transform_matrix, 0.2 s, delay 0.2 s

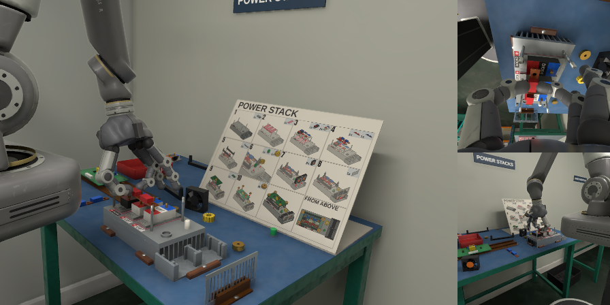R 362 7 96, -1 -26 -97, 98 -18 3, 10, tips 0 -19 157, 30 95 176, 0 14 159, -30 94 177. Base. Camera -209 -564 391, 84 49 -24, 52 -85 6
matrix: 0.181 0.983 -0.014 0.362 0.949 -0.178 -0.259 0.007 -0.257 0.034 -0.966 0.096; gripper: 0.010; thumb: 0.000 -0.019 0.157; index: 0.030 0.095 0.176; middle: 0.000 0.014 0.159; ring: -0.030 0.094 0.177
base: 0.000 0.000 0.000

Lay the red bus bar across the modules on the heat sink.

matrix: 0.153 0.988 -0.022 0.362 0.954 -0.154 -0.256 0.007 -0.257 0.018 -0.966 0.087; gripper: 0.000; thumb: 0.000 -0.007 0.150; middle: 0.000 -0.002 0.150
